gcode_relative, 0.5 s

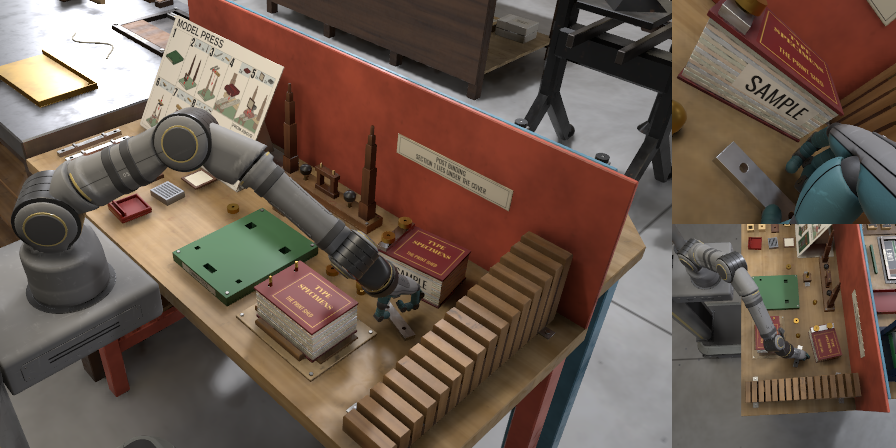R 475 -401 896, 0 0 -100, 96 -30 0, 21, tips 13 16 90, 14 63 91, 5 37 62. Base. Camera -235 -948 1765, 56 57 -60, 72 -69 3

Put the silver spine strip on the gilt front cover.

G91 G1 X0.0 Y2.6 Z-16.0 A0.0 B0.0 C-0.5 S21.3
